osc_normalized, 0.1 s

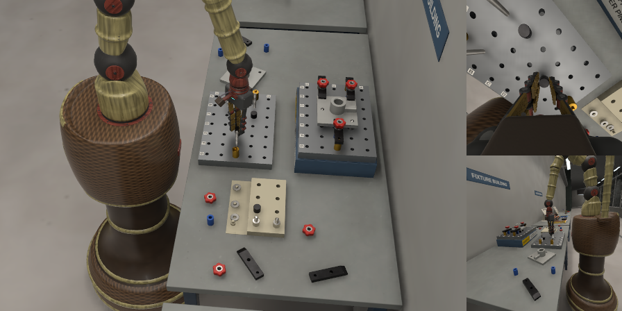R 404 72 72, -1 0 -100, 71 -71 -1, 22. Base. Camera 494 -1280 1427, -5 67 -74, 100 8 0

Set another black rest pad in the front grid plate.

[-0.002, 0.000, -0.027, 0.000, 0.000, 0.000, 0.80, 0.000, 0.000, 0.000]
